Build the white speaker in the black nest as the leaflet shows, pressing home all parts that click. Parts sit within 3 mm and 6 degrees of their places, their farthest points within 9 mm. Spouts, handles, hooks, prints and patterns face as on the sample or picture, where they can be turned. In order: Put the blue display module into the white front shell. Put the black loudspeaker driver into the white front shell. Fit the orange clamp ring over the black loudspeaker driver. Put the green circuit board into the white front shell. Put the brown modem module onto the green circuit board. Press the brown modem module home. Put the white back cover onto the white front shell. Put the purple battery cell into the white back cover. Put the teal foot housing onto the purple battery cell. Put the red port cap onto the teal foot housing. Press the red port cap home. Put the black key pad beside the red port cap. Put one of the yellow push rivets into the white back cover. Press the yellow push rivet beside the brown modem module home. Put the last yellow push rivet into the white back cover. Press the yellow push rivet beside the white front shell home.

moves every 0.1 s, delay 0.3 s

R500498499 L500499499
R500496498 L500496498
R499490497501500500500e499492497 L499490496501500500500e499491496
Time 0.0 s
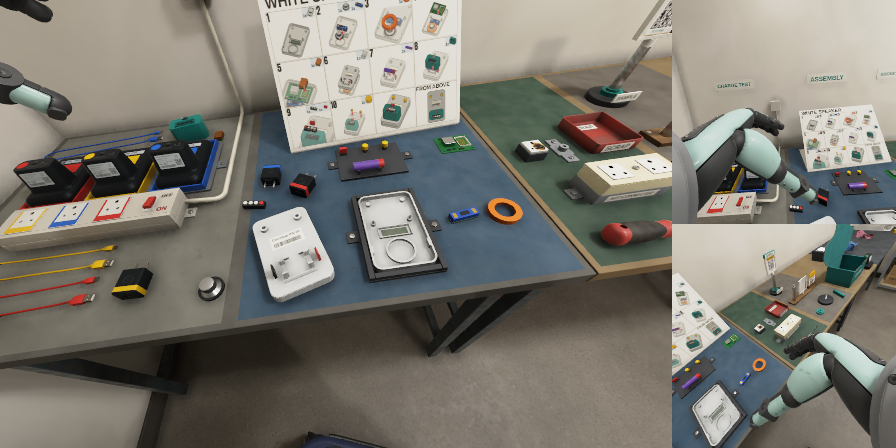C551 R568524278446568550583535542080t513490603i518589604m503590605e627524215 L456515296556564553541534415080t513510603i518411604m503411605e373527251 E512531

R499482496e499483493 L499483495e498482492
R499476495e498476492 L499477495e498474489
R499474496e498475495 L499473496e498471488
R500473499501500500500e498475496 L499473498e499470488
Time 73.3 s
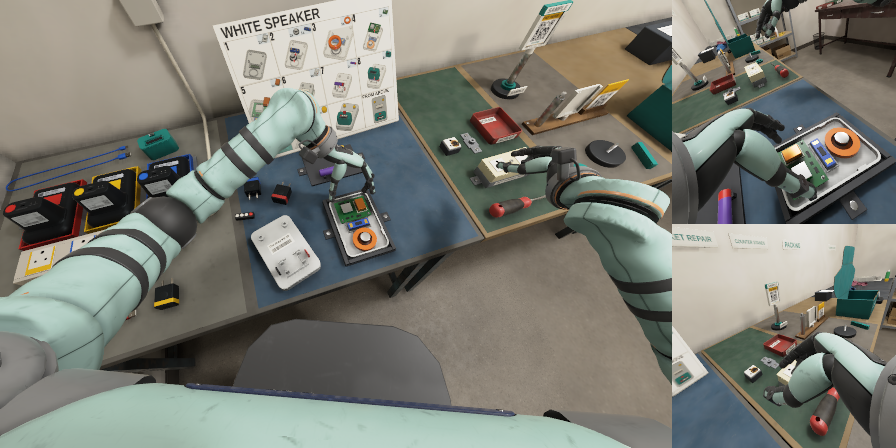C562 R585600334452562563580500560019t513517604i513562606m505536562e620600231 L509622331505589455405491470080t513509604i518412604m503421605e430596299 E504554

R496499500500499500500 L497498497500499500500
R487501503500495499500 L491498492499498499500
R476503508499489499500 L484497487499496498500
R463505512498483498500 L474496480498494497500
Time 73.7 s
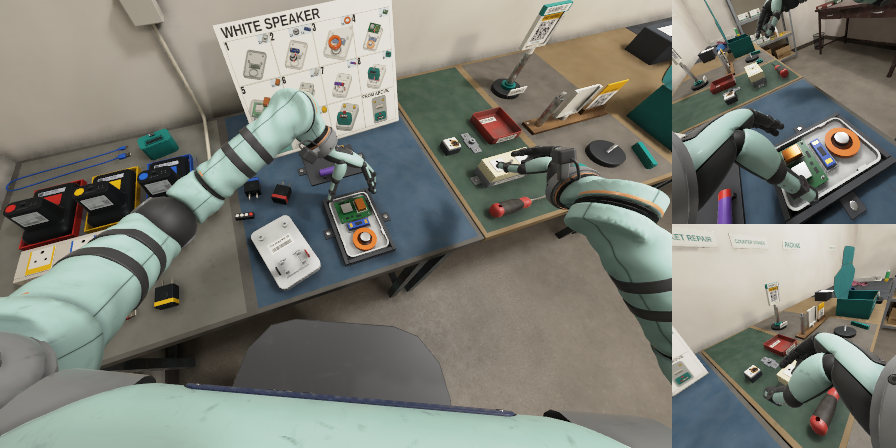C562 R585600334452562563580500561019t513517604i513562606m505536562e620600231 L509622331506589455405491470080t513511603i518411604m503411605e430596299 E504554

R454507515498480498500 L467495474497493496500
R450508517498478497500 L464495471497492496500
R449508518498477497500 L463495470497492496500
R449508518499476497500 L462495469497492496500e461507462
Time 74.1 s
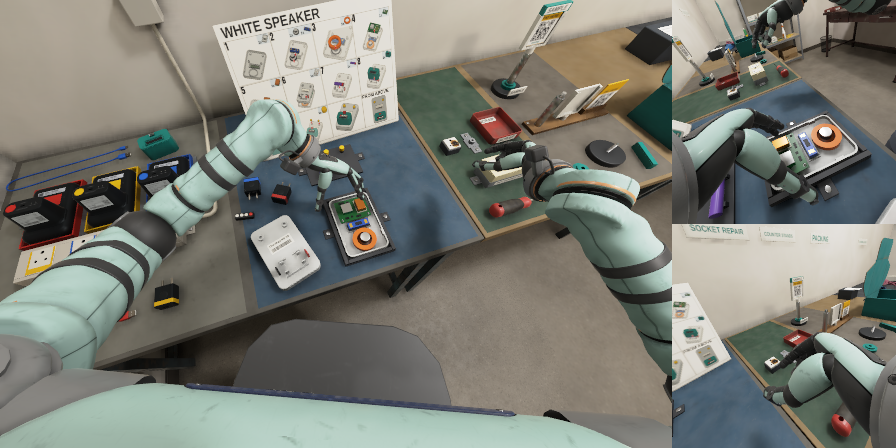C562 R572603338443564551567500575019t513517604i513562606m505536562e619600237 L501621324512588453407493464080t513511603i518411604m503411605e421599294 E504554

R449508518499476497500 L463496469497492496500e464506458
R448508518499477497500 L466497471497493496500
R448508518499477497500 L470499475497494496500
R451509517500478497500 L478502482498496497500
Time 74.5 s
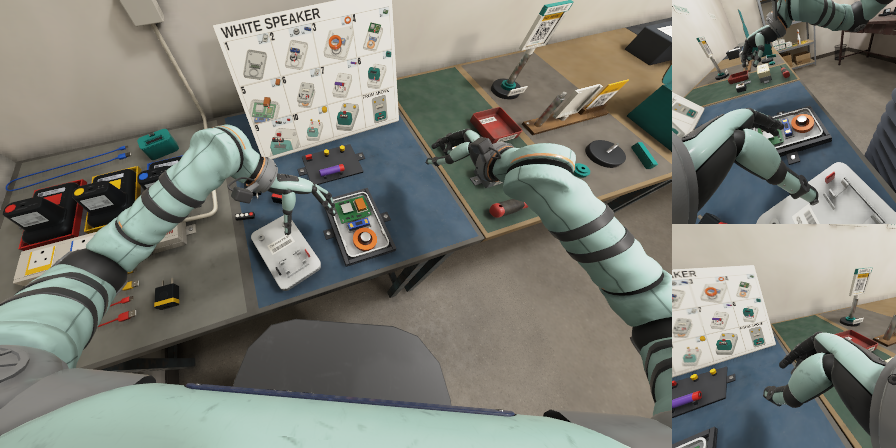C562 R550607346432568528537500593019t513517604i513562606m505536562e615599253 L486619311523585453412498452080t513511603i518411604m503411605e403603279 E504554

R457509515500480498500 L487504489499498499500
R469510511500486498500 L495503495499499500500
R481509506500492499500
R492504502500496500500 L501498499500500500500
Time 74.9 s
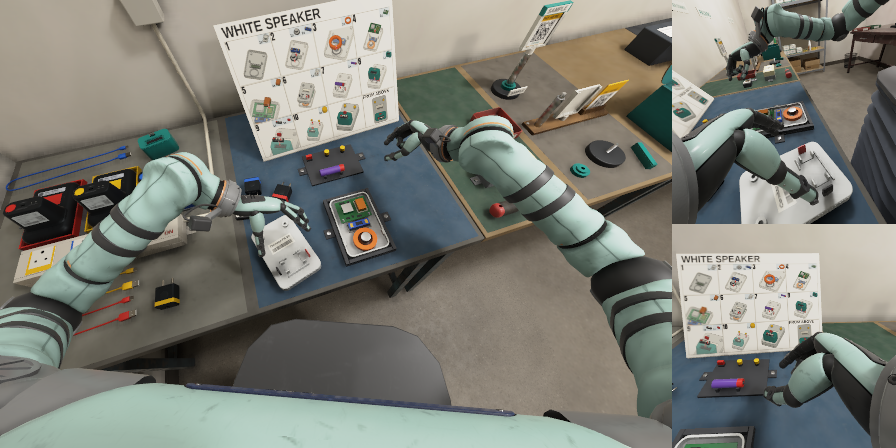C562 R528612354430571503505500600019t513517604i513562606m505536562e607596271 L475619302532582453417500445080t513511603i518411604m503411605e391603262 E504554

hold
hold
L500499499
R500499499
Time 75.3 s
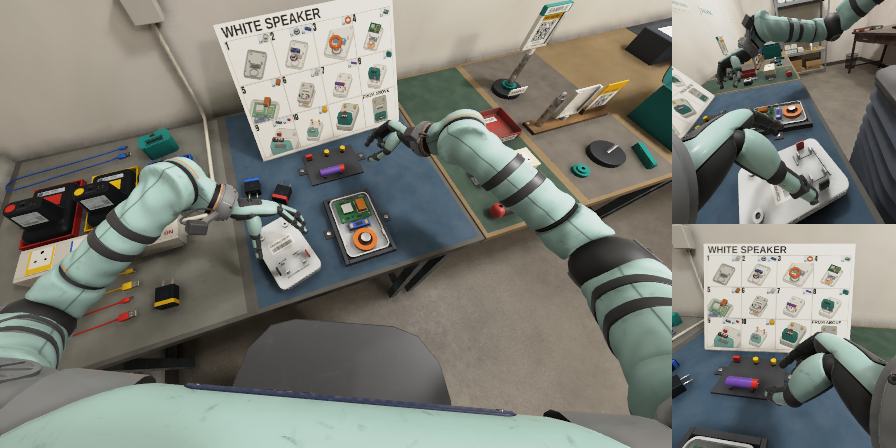C562 R521615356431572495493500600019t513517604i513562606m505536562e600595278 L474620301532582453417500444080t513511603i518411604m503411605e390603260 E504554

hold
L501499499
hold
L501499499
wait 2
L503505495
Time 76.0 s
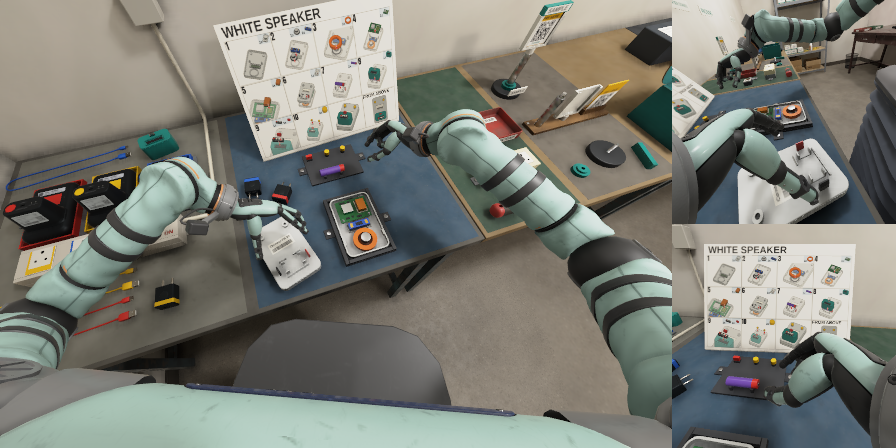C562 R521616356431572495493500600019t513517604i513562606m505536562e600595278 L474620301532582453417500444080t513511603i518411604m503411605e390603260 E504554

L505511491
L507515489
L508517488e510514486
L507515489
L505511492
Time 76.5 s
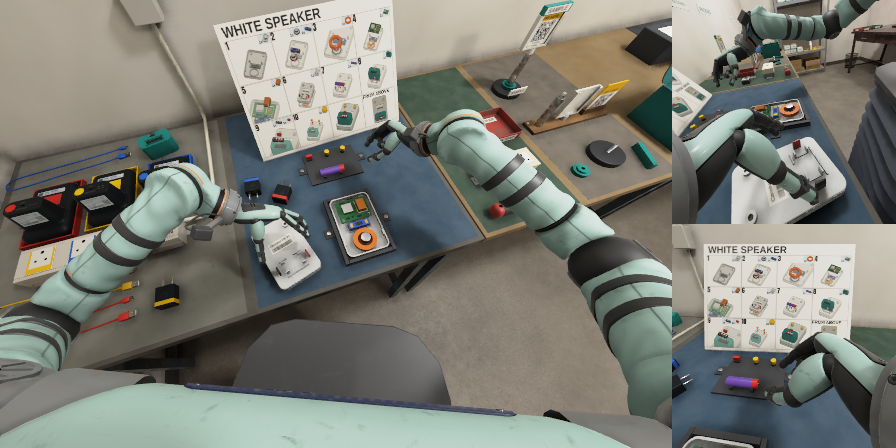C562 R521616356431572495493500600019t513517604i513562606m505536562e600595278 L475623300532582453417500444080t513511603i518411604m503411605e391605258 E504554

L503505496
L501501498
L500499499
Lt500498501i500503501m500502500
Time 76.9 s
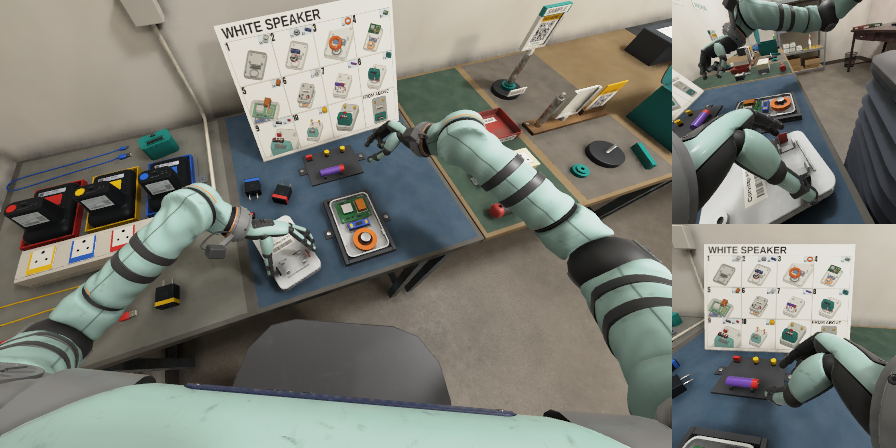C562 R521616356431572495493500600019t513517604i513562606m505536562e600595278 L478630296532582453417500444080t513511603i518411604m503411605e394610253 E504554

Lt500492501i500508501m500508500
Lt500489501i500511501m500512500
Lt500493502i500505501m500499500
Lt500495502m500498500
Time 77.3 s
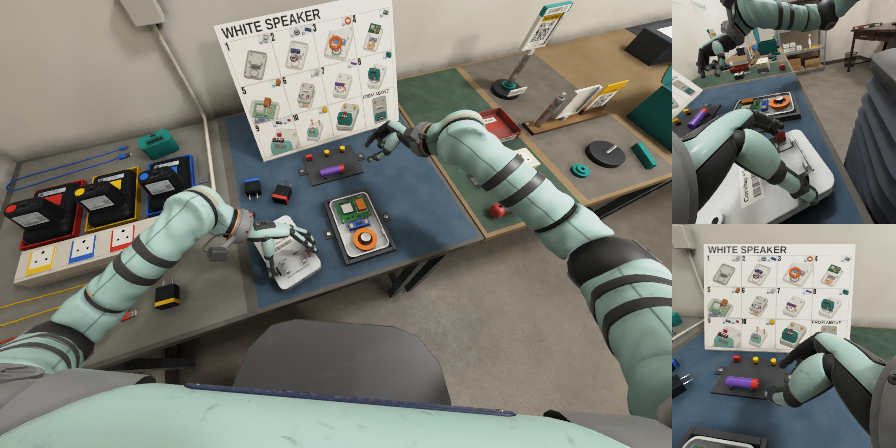C562 R521616356431572495493500600019t513517604i513562606m505536562e600595278 L478630295532582453417500444080t513510603i518411604m503411605e394610253 E504554

Lt500495502i500502501m500498500
L500498499t499494501i500507501m500503500
L500491499t500493501
L500484499t500492501m500503500
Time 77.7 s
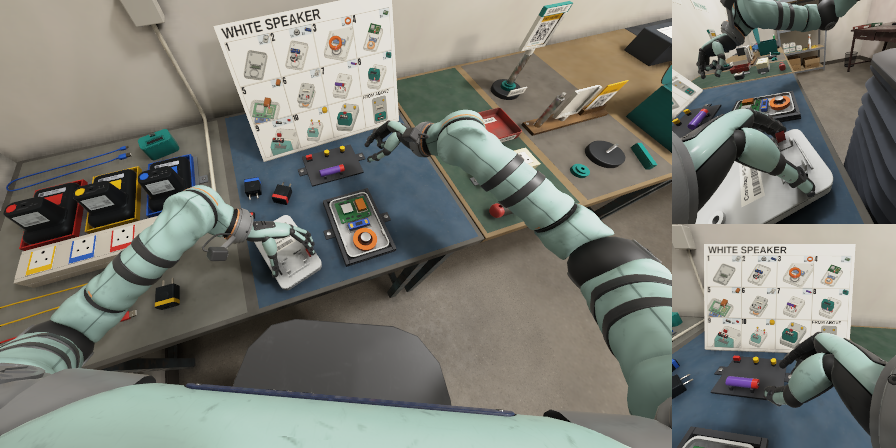C562 R521616356431572495493500600019t513517604i513562606m505536562e600595278 L478630295532582453417500444074t513503605i518418606m503415606e394610253 E504554

L500482499t501490501i499506501m500503500
L500483499t501489501i499507501
L500489499t501488501i499509501m500504500
Lt501487501i500510501
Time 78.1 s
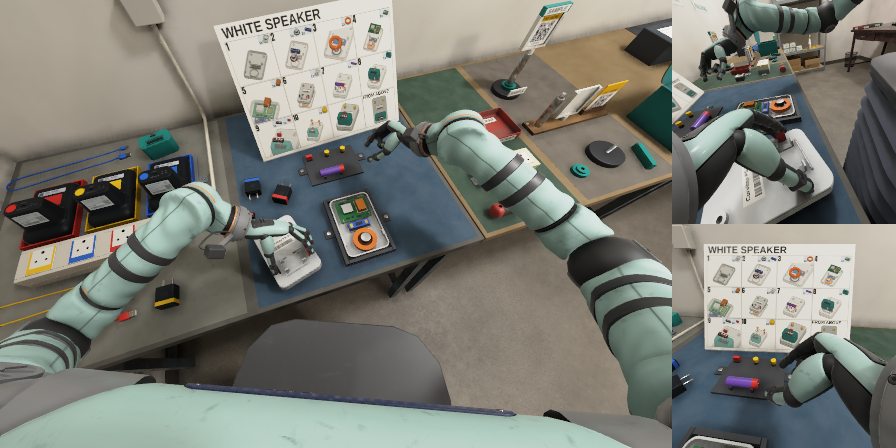C562 R521616356431572495493500600019t513517604i513562606m505536562e600595278 L478627295532582453417500444070t512501606i518419606m503417606e393609254 E504554

Lt501486501i500511501m500505500
Lt500484501i500511501
L501498499t500483501i499512501m501505500
L503493500t500481500i499512501m501506500
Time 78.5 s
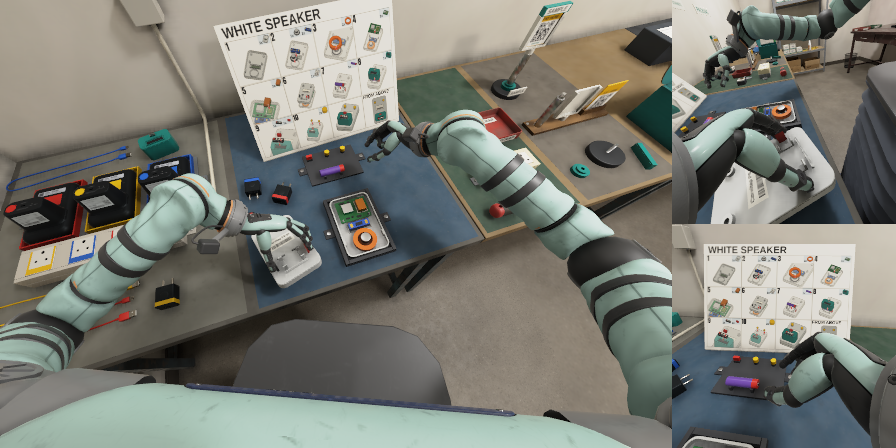C562 R521616356431572495493500600019t513517604i513562606m505536562e600595278 L478623295532582453417500444069t513500606i518419606m503418605e392607257 E504554

L506488502501501500500
L518489507502504501500t501479500i499514501m500507500e514502525
L531493511504507502500t501478500i499515501e526505536
L540494515505508503500t501477500i499516501m500508500e534504541
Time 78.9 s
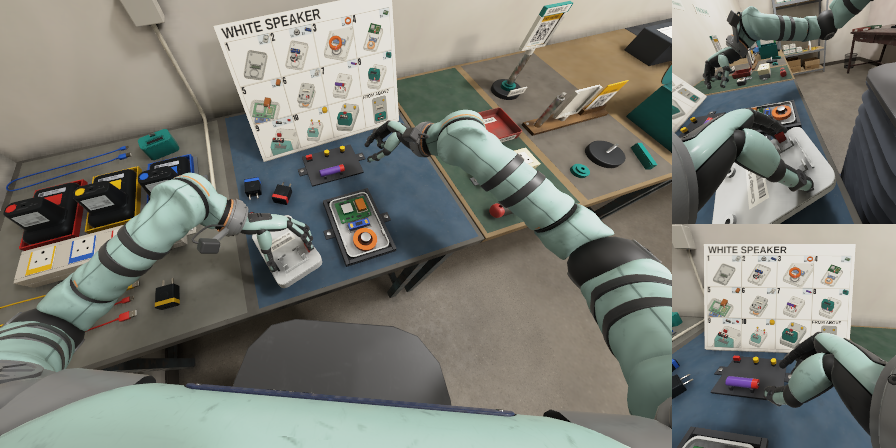C562 R521616356431572495493500600019t513517604i513562606m505536562e600595278 L479622295532582453417500444068t513500606i518420606m503418605e392606258 E504554

L543495516506509503500t501475499i499517500
L545495516506509502500
L544496516506509502500t502473499i499517500m501509500
L542498515506509502500t501476498i499511499m502515499e543497529
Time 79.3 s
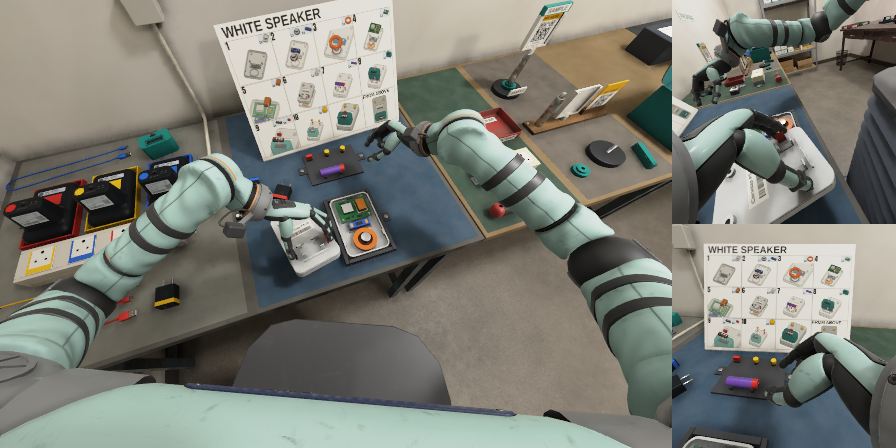C562 R521616356431572495493500600019t513517604i513562606m505536562e600595278 L490619300525585454412500452068t513500606i518420606m503418605e402607271 E504554

L537500513506507501500
L525505509504505500500
L512509504502502500500
L504506501
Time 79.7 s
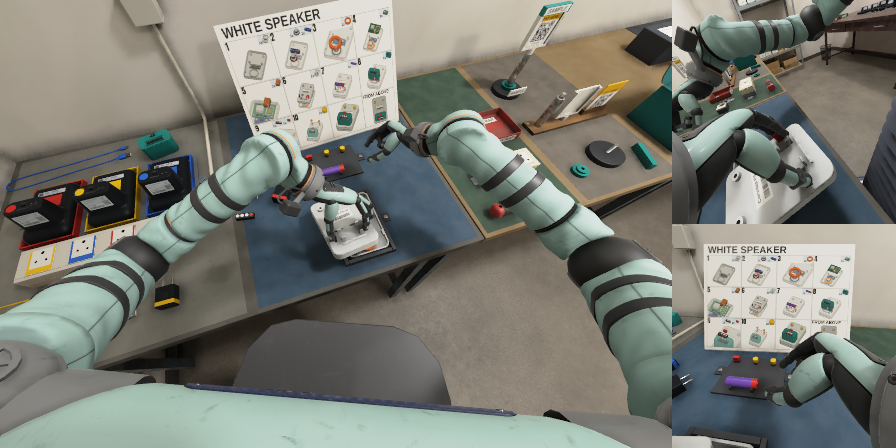C562 R521616356431572495493500600019t513517604i513562606m505536562e600595278 L509618307515589458406500466062t514497606i518428606m502416605e420606287 E504554

L500501499501500499500t499476498m501514500
hold
hold
L500498499503501501500
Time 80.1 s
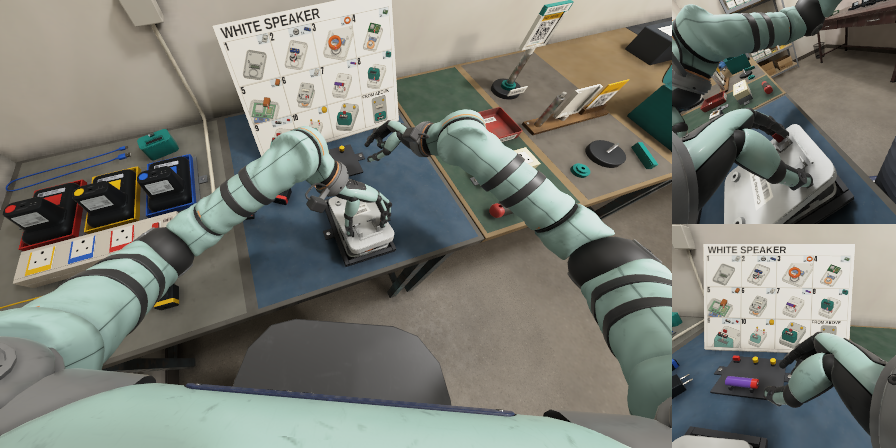C562 R521616356431572495493500600019t513517604i513562606m505536562e600595277 L516621310513591460405501470062t514497606i518429606m503417605e427606289 E504554

L499498498506502502500
L499498497507502503500
L499498497507502503500
L499498497507502502500
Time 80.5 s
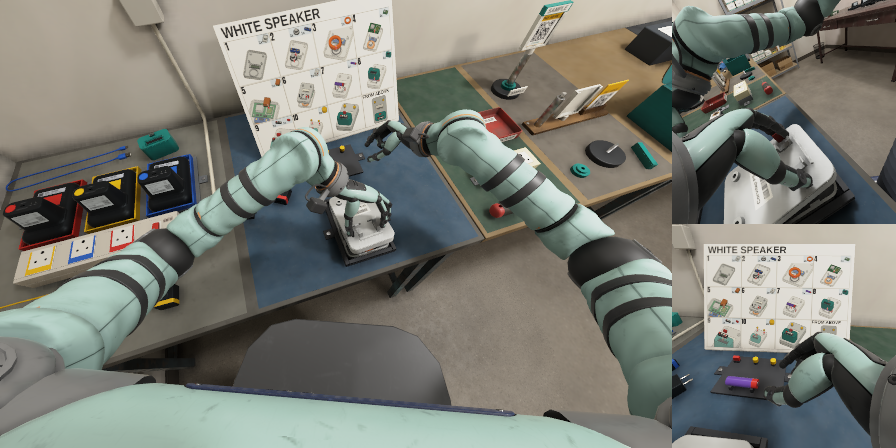C562 R521616356431572495493500600019t513517604i513562606m505536562e600595277 L516621310513592462404501471062t514497606i518429606m502417605e427606289 E504554

L499498498506502502500t498476498m502514500
hold
hold
L499499499501500500500
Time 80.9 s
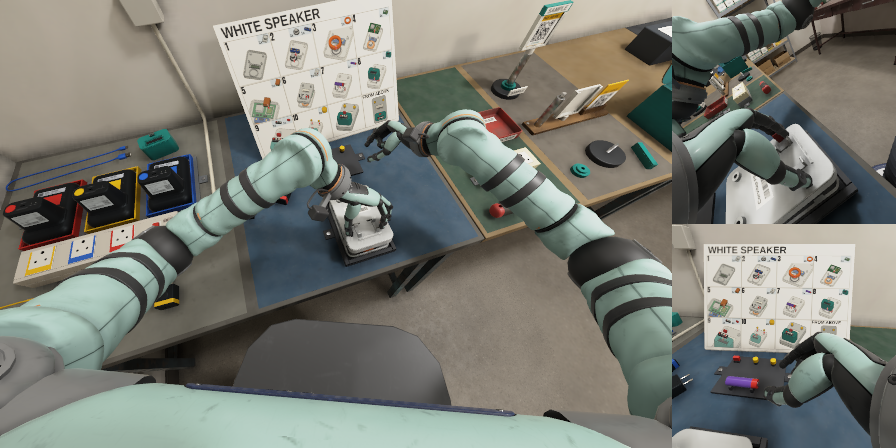C562 R521616356431572495493500600019t513517604i513562606m505536562e600595278 L516621310508596472403501474062t514497606i518429606m502417605e427605290 E504554

hold
L500498498
hold
L501498499t501476499
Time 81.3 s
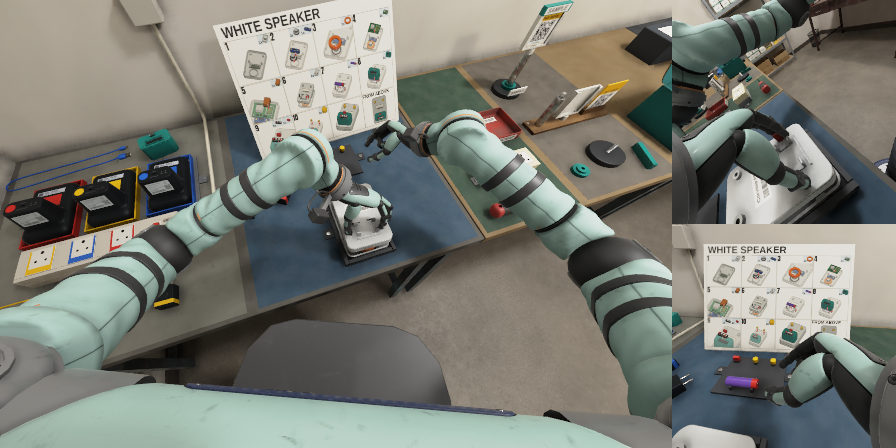C562 R521616356431572495493500600019t513517604i513562606m505536562e600595277 L516621310507597475403500475062t512497605i518429606m503416605e427605290 E504554

L505497500501499501500
L509495501502498501500
L511493502502498501500
L511493501502498501500
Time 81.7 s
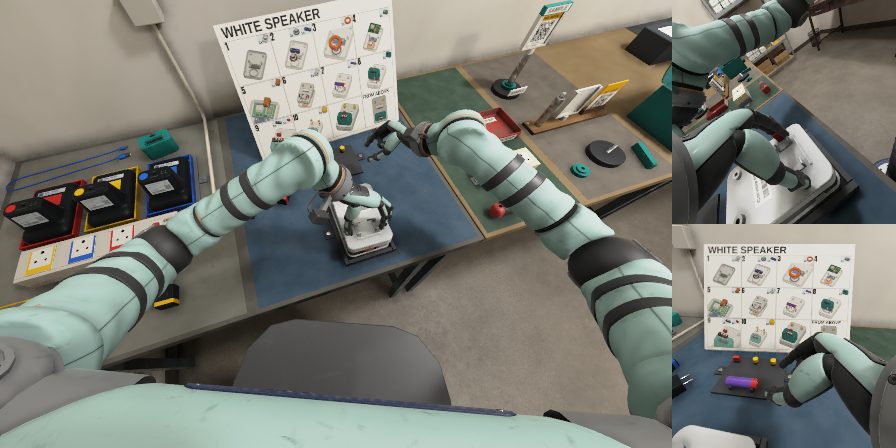C562 R521616356431572495493500600019t513517604i513562606m505536562e600595278 L516621310507597475403500475062t512497605i518429606m503416605e427605290 E504554

L506496500
Lt502476499
L500498499
Le503503498
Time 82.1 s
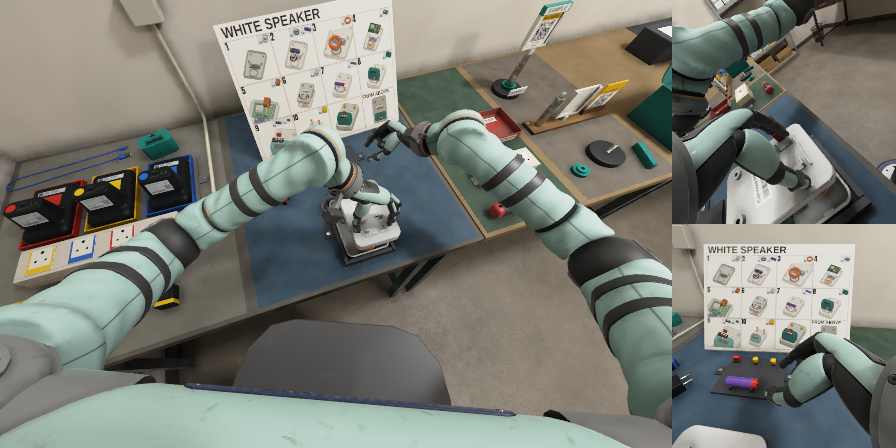C562 R521616356431572495493500600019t513517604i513562606m505536562e600595277 L520619311506597478404499472062t512497605i518429606m503416605e431603293 E504554

hold
hold
hold
hold
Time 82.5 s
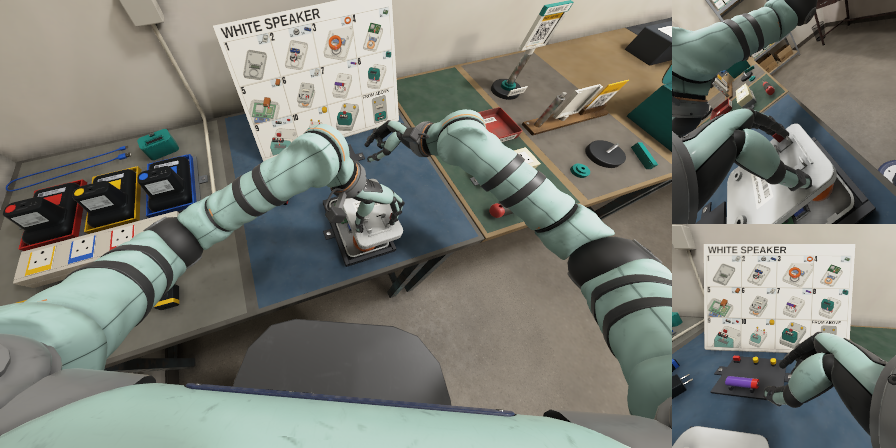C562 R521616356431572495493500600019t513517604i513562606m505536562e600595277 L521619311506597478404499472062t513497606i518429606m503416605e432604292 E504554

hold
L498498499
hold
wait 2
L495501498
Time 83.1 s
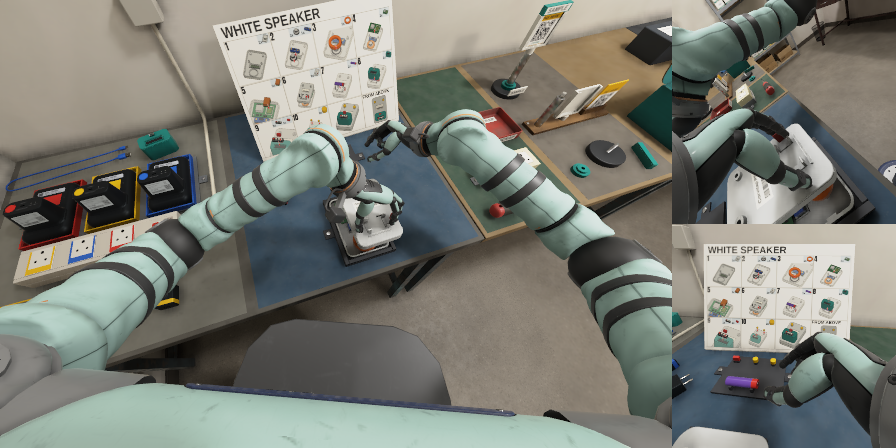C562 R521616356431572495493500600019t513517604i513562606m505536562e600595277 L521619311506597478404499472062t513497606i518429606m503416605e432604292 E504554

L490503497501501500500
L488504496
L489505496500501500500
L492507497500501500500
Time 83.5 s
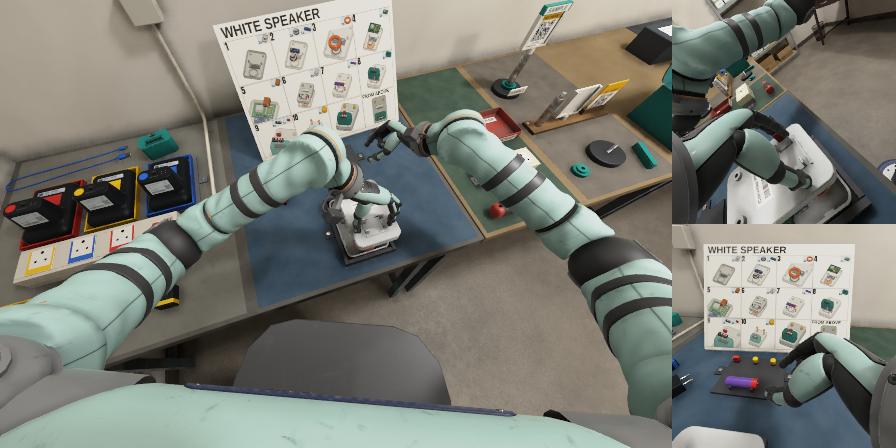C562 R521616356431572495493500600019t513517604i513562606m505536562e599595277 L519620310506597478404499472062t513497606i518429606m503416605e431604292 E504554

L497507498
hold
L500500499
hold
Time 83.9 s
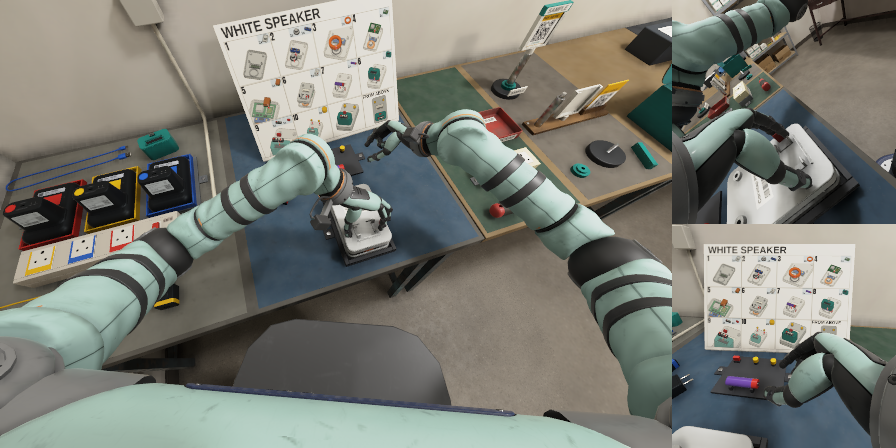C562 R521616356431572495493500600019t513517604i513562606m505536562e600595278 L516623309505598479404500473062t513497606i518429606m503416605e427606289 E504554

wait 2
L500500499
L500503499501500500500
L499504499
L499504499
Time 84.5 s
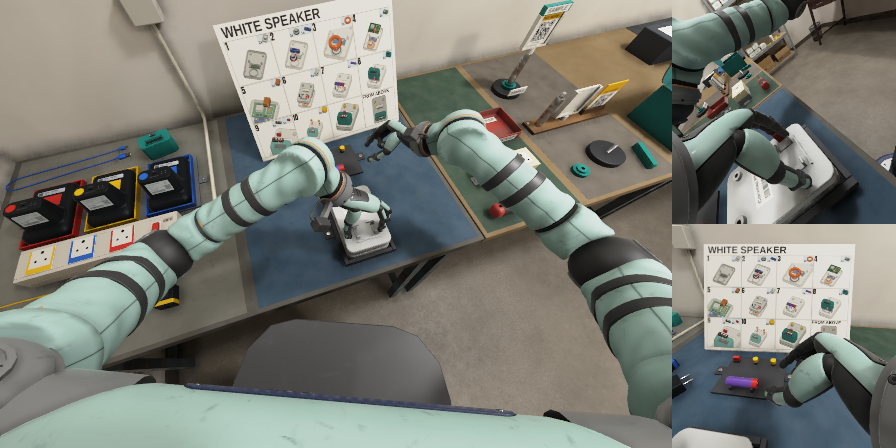C562 R521616356431572495493500600019t513517604i513562606m505536562e600595278 L516624309505598479404499473062t513497606i518429606m503416605e427607288 E504554

L500503499
L500501499
hold
hold
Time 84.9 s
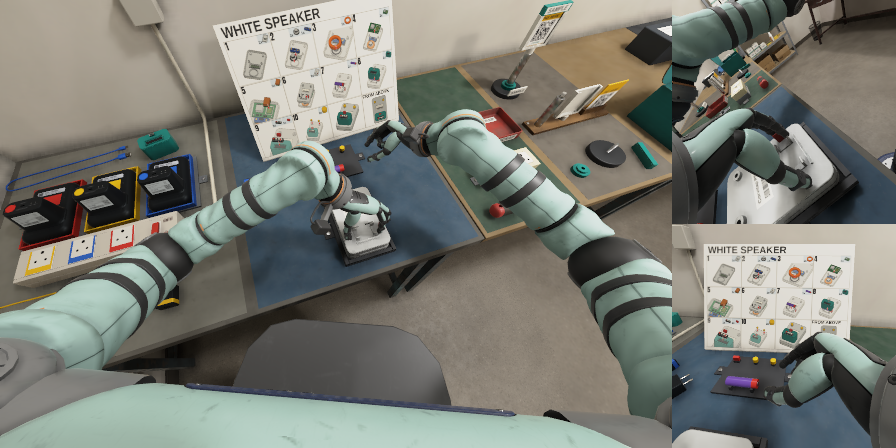C562 R521616356431572495493500600019t513517604i513562606m505536562e600595278 L516626309505598479404500473062t513497606i518429606m503416605e427608287 E504554

L500499498t500486500i500505500m501508500
L500498497t500499500i500501500m500501500
Lt500501500i500499500m500499500
Lt500501500i500498500m500499500
Lt500502500i500497500m500498500
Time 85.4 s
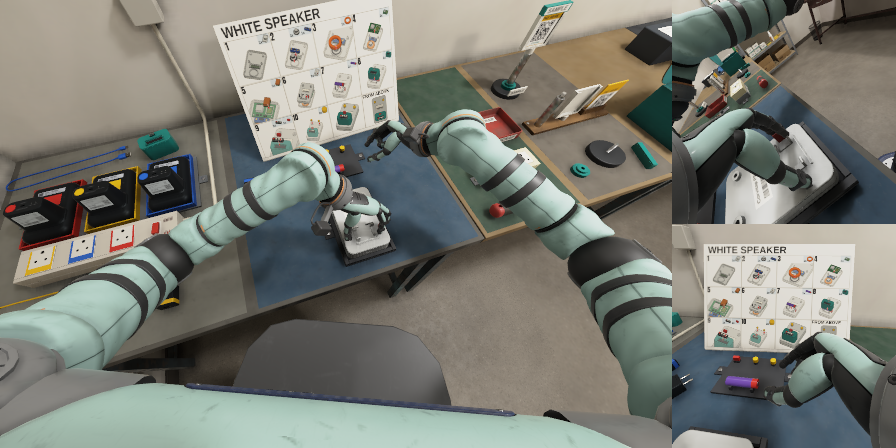C562 R521616356431572495493500600019t513517604i513562606m505536562e600595278 L516627309505598479404500473062t513497606i518429606m503416605e427608287 E504554

Lt500502500i500497500m500498500
L500499499t500506499i499489499m500496500
Li499488499m501498500
Lt500505499m501500500
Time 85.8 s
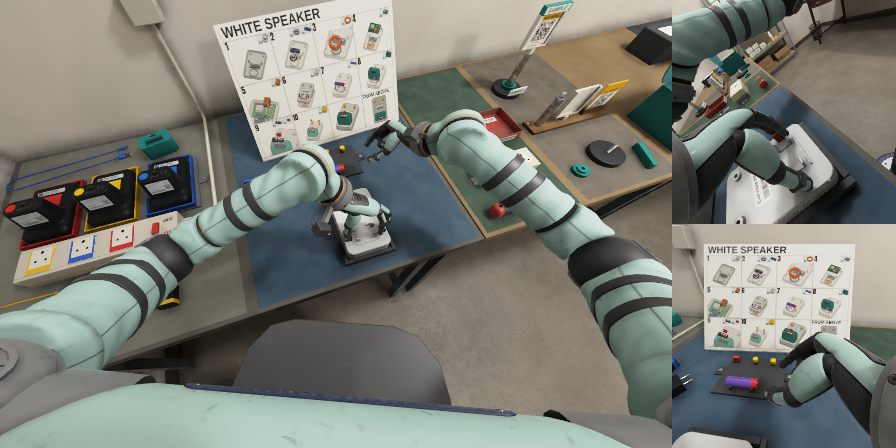C562 R521616356431572495493500600019t513517604i513562606m505536562e600595278 L516626309505598479404500473066t513500605i518427606m503414605e427608287 E504554

Lm500502500
L499499502500500499500t500502500m500502500
L497500507t500502500
L496500512501500498500
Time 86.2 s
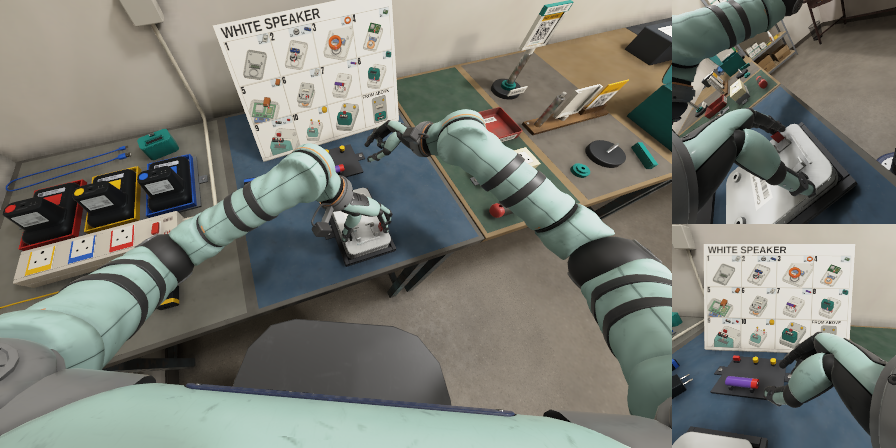C562 R521616356431572495493500600019t513517604i513562606m505536562e600595278 L516627309505598479404500473080t513505604i518414605m503411605e427608287 E504554

L496500516501500497500
L495501516
L496500513501500498500e502501500
L497500508t500494500i500504500m500505500
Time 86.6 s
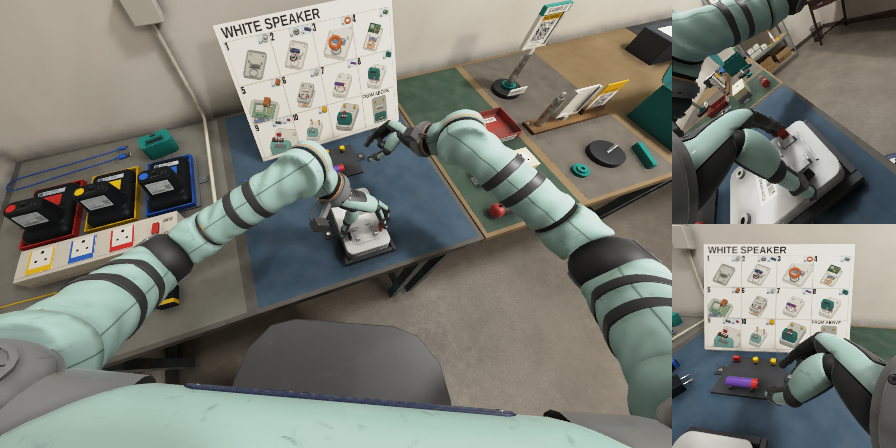C562 R521616356431572495493500600019t513517604i513562606m505536562e600595278 L515627312507598480404502474080t513508604i517414605m503413605e426608287 E504554

L499501503
L500501500i500504500m500505500
L500502499t500491502i500503501
L500504499t500474502i500514503m500508501
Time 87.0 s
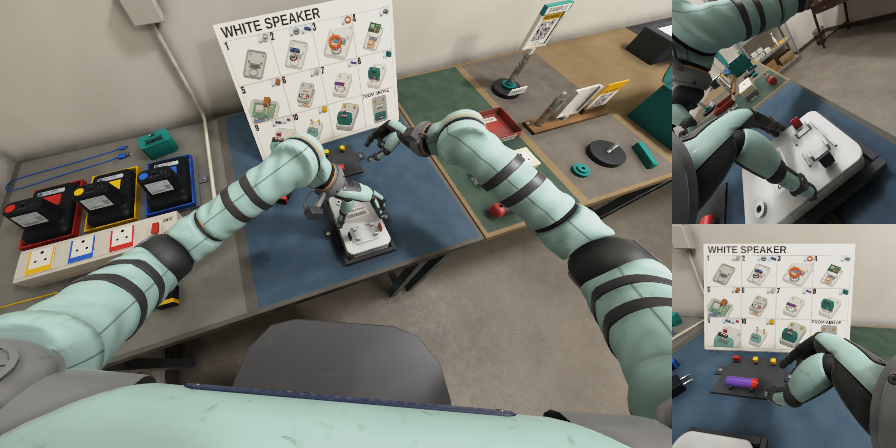C562 R521616356431572495493500600019t513517604i513562606m505536562e600595277 L514628318510598480404505474079t513506604i517415606m503414605e427608287 E504554

L500508499t501461499i500522502m500513501
L500511499t501457496i500522500m500515500
L501514499t501454494i500517498m500516500
L503515499t501458495i499510498m499513500
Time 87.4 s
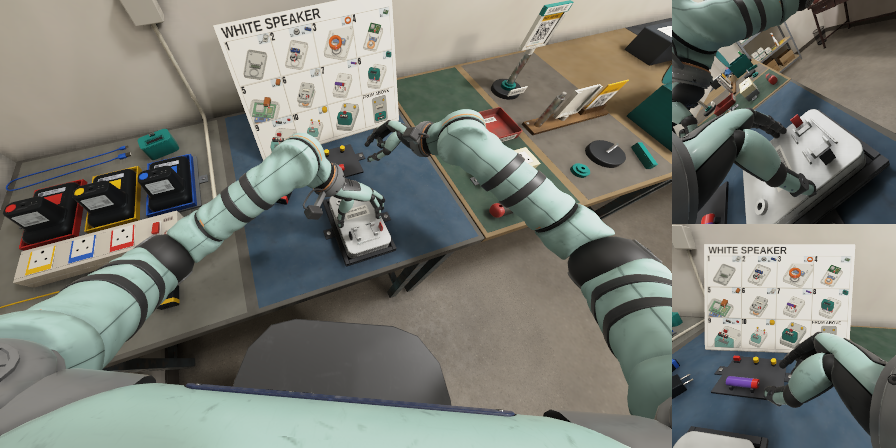C562 R521615356431572495493500600019t513517604i513562606m505536562e600595278 L514628319510598481404505474072t514504605i517422607m504416605e427608287 E504554

L503515499t500467499i499503500m499507501
Lt499476500i499497500m499503501
Lt499486501i500491500m499500501
Lt499490501i500487499m499498501
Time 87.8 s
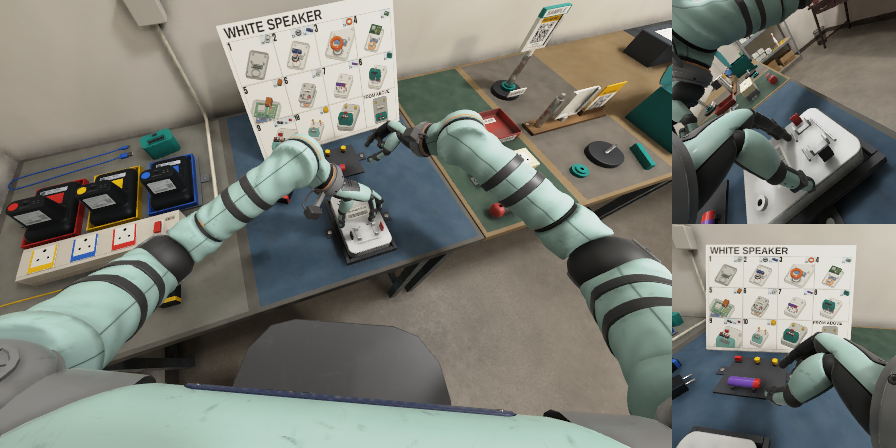C562 R521616357431572495493500600019t513517604i513562606m505536562e600595279 L514629320511598481404505474060t514502605i518436608m504422605e428608288 E504554

Lt498494501i500485499
Lt498496501i500484499m499497501
L502510499t498494501i500494499
L501501498t498485501i500503500m499497502
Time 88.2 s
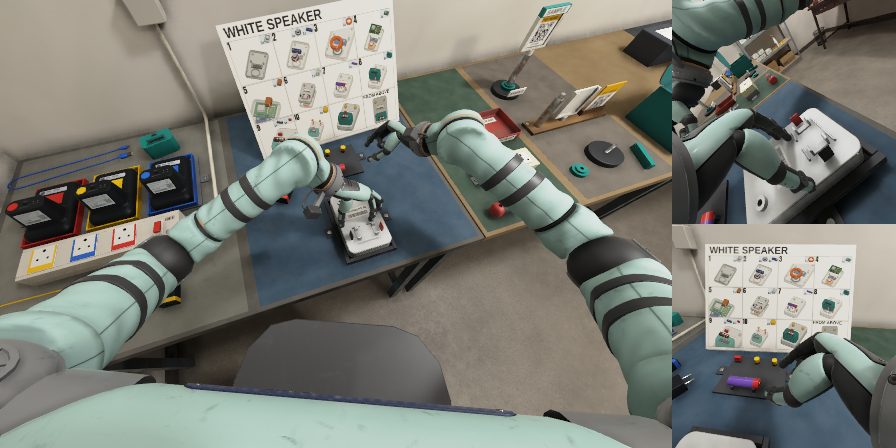C562 R521616357431572495493500600019t513517604i513562606m505536562e600595279 L514629320511598481404506474063t515502605i518431608m505422604e427608288 E504554

L501497498t498487502i500503501
Lt498494501i500498500m499494501
L502498498t498503500i500492499m499491501
Lt498505499i500491498m499491500
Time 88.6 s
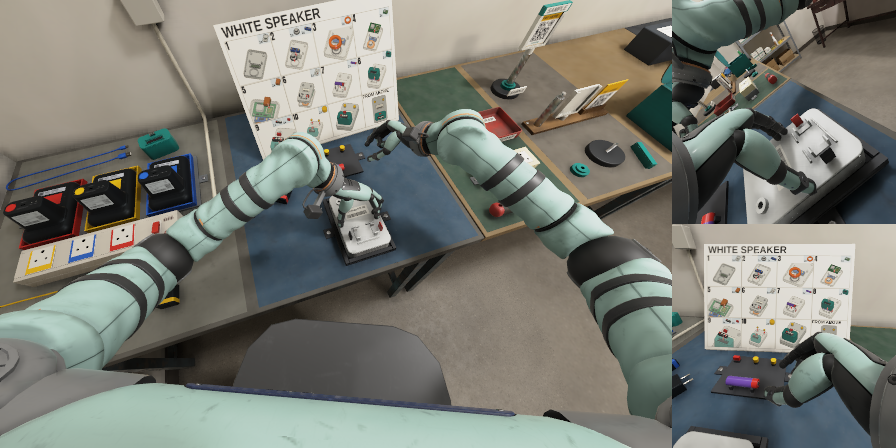C562 R521616356431572495493500600019t513517604i513562606m505536562e600595278 L514628319510598481404504474068t514503605i518423607m504423605e427608288 E504554

Lt499506499m500494500
L500499499
R494502500500498499500 L499494499t500502500m500499500
R486507504500494499500 L499486499
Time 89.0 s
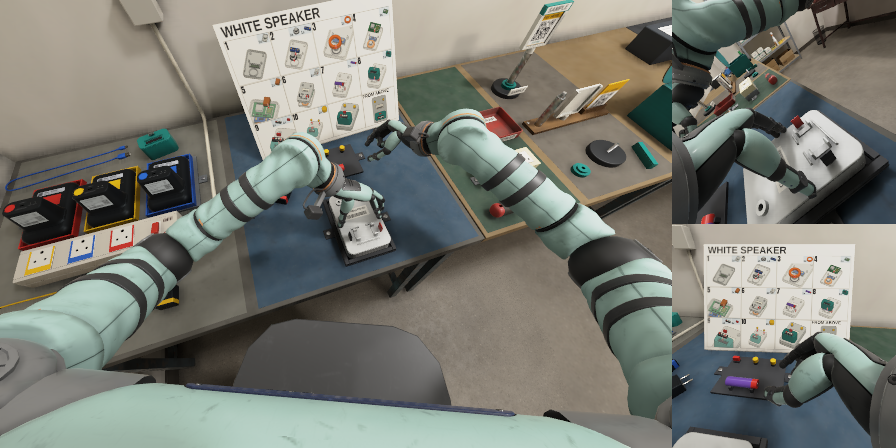C562 R521615356431572495493500600019t513517604i513562606m505536562e600595278 L514628318510598481404504474078t513506605i518416606m503414605e426608287 E504554

R477514508501490499500 L492481502500497500500
R468520511501486498500 L480480508499493500500t500499500e486493502
R468522510500487498500 L467483513497488499500t500494501i500506501m500505500e477494496
R477518507501491498500 L455487517496484499500t500489501m500511500e467494491
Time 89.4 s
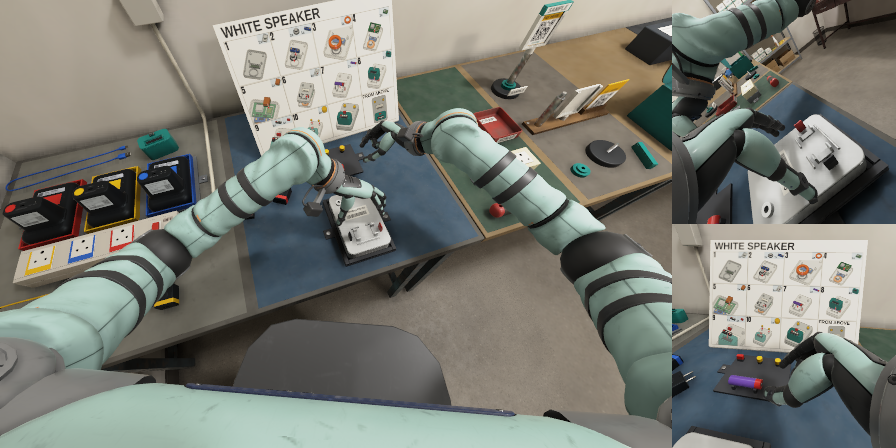C562 R517618357432572491487500599019t513517604i513562606m505536562e597594280 L513624318510598481404505473080t513509604i518413605m503413605e426606289 E504554

R487512502501495499500 L449490519496482499500i500505500e464494487
R495504500 L449491519496482498500t500498501i500503500m500505500e466494485
L450491519497482498500t500502499i500503500m500502500e468493484
L450492520497481499500t500502499i500503500e471492484
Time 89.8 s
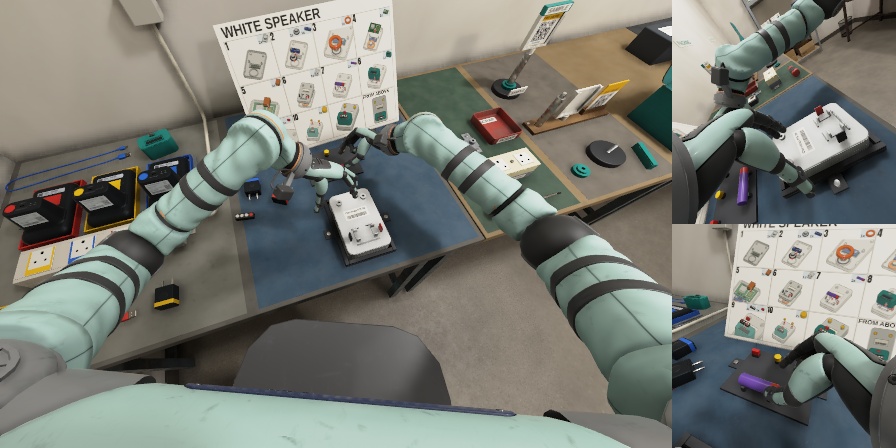C562 R506627361436574480470500595019t513517604i513562606m505536562e585594286 L498618325515597479411504454070t513502605i518419606m504420605e416603287 E504554

L450492520497481498500t500500499e474491484
L449492520497481497500t500498500e476491484
L449493520497482498500t500498500e479491485
L450493519497482498500t500496500i500502500m500502500e482491487
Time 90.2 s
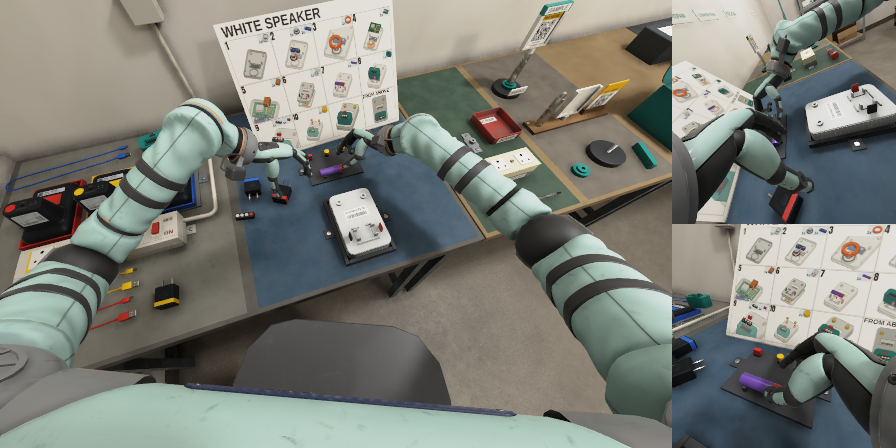C562 R505628361436574480470500595019t513517604i513562606m505536562e583595287 L476614335525595480428504431065t513501605i518422606m504423605e401600280 E504554

L450493519498481497500t500483500i500511500m500507499e484492487
L450495519498481497500t500500499i500499500m500500499e487494488
L449497519498481497500t500503499i500497499m500497500e490495490
L450499519499481497500e493496491
